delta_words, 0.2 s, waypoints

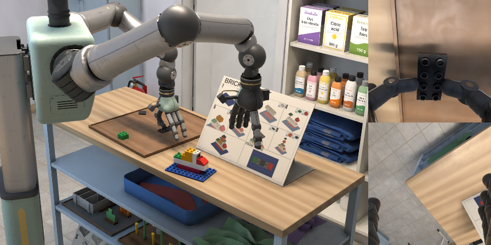R 191 692 1535, 0 100 0, -28 0 96, 126, tips 0 -75 145, 23 74 147, 0 74 147, -23 74 147. L -61 920 2071, 1 100 0, -65 1 76, 25, tips 0 23 129, 23 -85 142, 0 -20 130, -23 -79 145. Base. Camera 1835, 0 39 92, 100 -1 0

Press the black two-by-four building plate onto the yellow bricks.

R right 1 tipaway 0 L right 11 up 20 near 27 cw 9 close 15t500489495i500503502m500516493r500501500 B500500500
